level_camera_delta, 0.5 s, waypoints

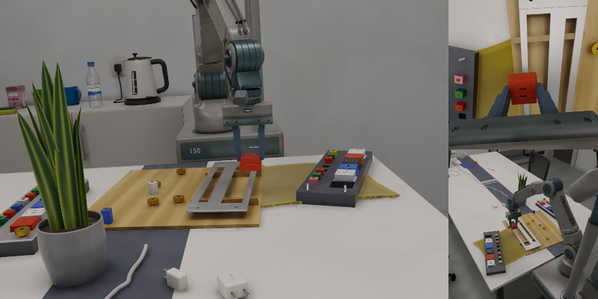R 43 254 1055, 0 100 0, -100 0 9, 41. Base. Camera 355, -2 22 98, 100 7 0

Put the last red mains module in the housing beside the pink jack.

R679509460499530499490 B500500500
